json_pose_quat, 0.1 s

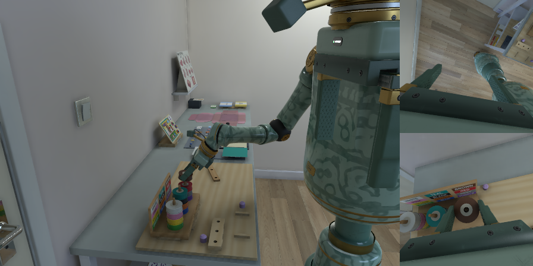R 520 -221 138, 64 -9 -76, -14 -99 0, 52. L 292 449 500, 0 0 -100, 0 -100 0, 110. Base. Camera 441 725 611, 2 -95 -31, -100 -1 -3
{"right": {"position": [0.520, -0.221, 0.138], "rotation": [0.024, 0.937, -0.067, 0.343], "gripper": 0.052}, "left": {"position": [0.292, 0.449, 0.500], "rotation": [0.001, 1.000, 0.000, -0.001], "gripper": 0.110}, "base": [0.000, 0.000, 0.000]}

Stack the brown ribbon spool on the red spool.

{"right": {"position": [0.523, -0.221, 0.126], "rotation": [0.023, 0.955, -0.067, 0.289], "gripper": 0.043}}
